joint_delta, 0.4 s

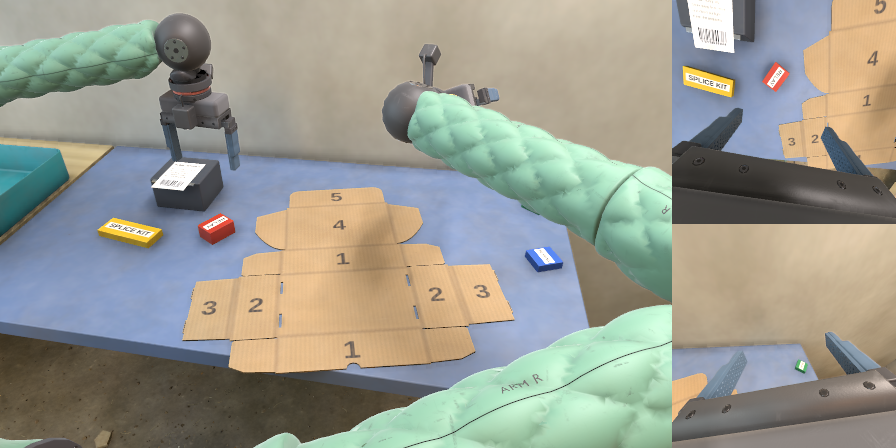R joints 121 59 -113 113 34 -65 -123, 887 -374 1081, 93 -23 -30, -8 -90 44, 110. L joints 105 34 -86 105 105 -98 73, 714 54 1006, 0 0 -100, 0 -100 0, 110. Torso joints 464. Camera -33 -470 1466, 77 28 -57, 32 -95 -3

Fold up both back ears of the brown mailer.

R474482539444710353587500 L499500500500499501500500 T501
